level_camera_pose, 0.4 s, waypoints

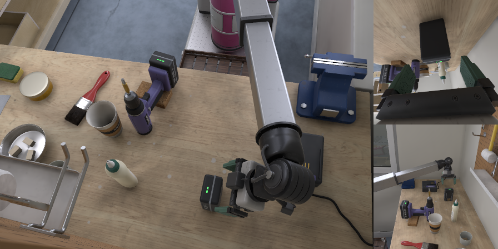R 24 705 166, -57 81 13, -23 0 -97, 94. Camera 1734, -9 90 43, 99 10 0
R506676291443581513477500403094

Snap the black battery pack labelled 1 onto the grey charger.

R501692293443581513477500403094
